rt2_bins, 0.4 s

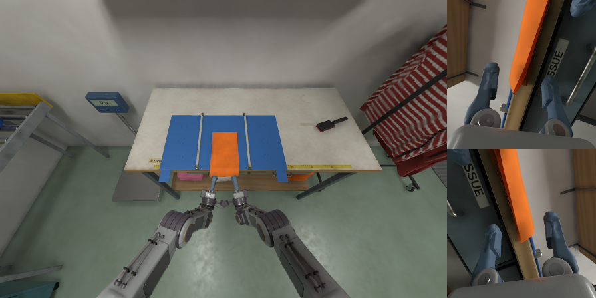R 468 -52 847, 93 24 27, -28 0 96, 56. L 466 44 846, 93 -24 26, 27 0 -96, 56. Base. Head 0 60. Camera 227 0 1558, 50 0 -87, 0 -100 0

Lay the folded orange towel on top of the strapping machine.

0 135 128 137 128 125 128 56 136 128 137 128 124 128 56 128 128 128 128 128
